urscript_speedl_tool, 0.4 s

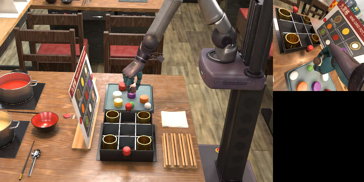R 11 929 1480, 0 100 0, -76 0 -65, 17, tips 15 25 124, 15 70 126, 7 44 69, -10 40 62, -21 40 56. Base. Camera 1060, 2 54 84, 100 -3 0

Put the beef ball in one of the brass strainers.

speedl(in_tool([0.129, 0.197, 0.002, -0.01, -0.02, 0.08]), a=5)
rq_move(251)
set_thumb([0.000, 0.000, 0.000])
set_index([0.000, 0.000, 0.000])
set_middle([0.000, 0.000, 0.000])
set_ring([0.000, 0.000, 0.000])
set_little([0.000, 0.000, 0.000])
set_base([0.000, 0.000, 0.000])
